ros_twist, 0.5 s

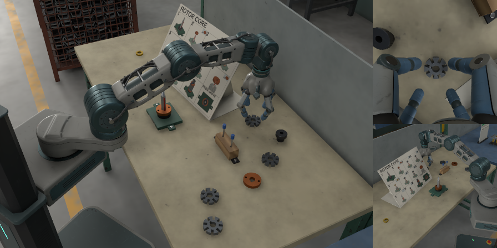R 598 -421 66, 0 0 -100, 39 92 0, 72, tips 0 -46 157, 46 0 157, 0 45 157, -45 0 157. Base. Camera -470 -881 1024, 60 43 -67, 58 -81 0

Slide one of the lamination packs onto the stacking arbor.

twist: {linear: {x: 0.002, y: 0.005, z: -0.076}, angular: {x: 0.00, y: 0.00, z: 0.00}}
gripper: {position: 0.070}
thumb: {thumb_x: 0.000, thumb_y: 0.002, thumb_z: 0.001}
index: {index_x: -0.001, index_y: 0.000, index_z: 0.002}
middle: {middle_x: 0.000, middle_y: -0.002, middle_z: 0.002}
ring: {ring_x: 0.000, ring_y: 0.000, ring_z: 0.002}
cmd_vel: {linear: {x: 0.000, y: 0.000}, angular: {z: 0.000}}
